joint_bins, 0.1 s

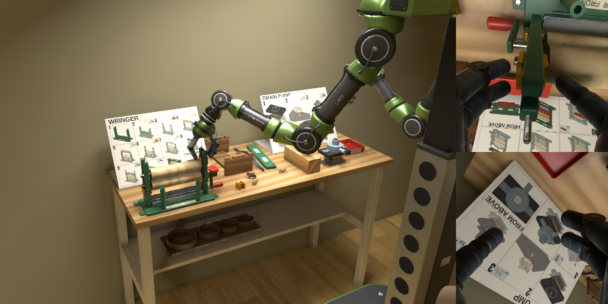R joints -9 10 121 -30 -80 -137, 601 -199 282, 38 2 -93, -73 61 -29, 55, tips 0 -37 145, 12 35 146, -12 36 146. L joints 42 23 90 -23 -80 -132, 495 630 177, 16 -2 -99, 0 100 -2, 43, tips 0 32 145, 12 -29 147, -12 -28 146. Torso joints 712. Base. Camera -867 1239 840, 81 -43 -40, -46 -89 1

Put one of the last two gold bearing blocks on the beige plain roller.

128 128 128 128 128 128 113 128 128 128 128 128 128 128 128 128 128 129 131 128 124 126 92 128 128 128 128 128 128 128 128 128 128 128 128 128
